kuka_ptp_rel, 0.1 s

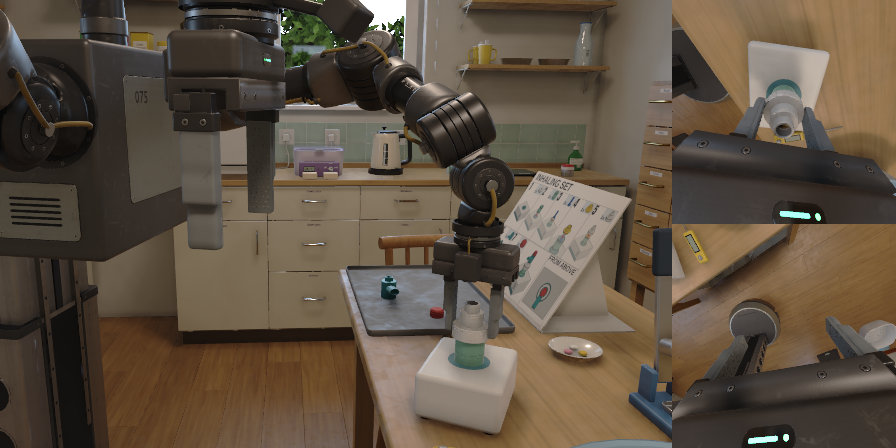R joints -13 136 22 122 -65 38 146, 388 -417 360, 0 0 -100, 0 -100 0, 110. L joints 103 -12 -126 61 -60 30 -125, 595 -11 126, 0 0 -100, 93 -37 0, 52. Torso joints 735. Base. Camera 525 -812 442, -16 96 -21, 99 16 1

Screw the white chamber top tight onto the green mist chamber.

R: PTP_REL {A1 -0.07, A2 0.05, A3 0.03, A4 -0.05, A5 0.03, A6 0.01, A7 0.01}
L: PTP_REL {A1 0.06, A2 -0.06, A3 -0.06, A4 0.16, A5 0.10, A6 -0.25, A7 -0.11}
L: GRIP(50.8)
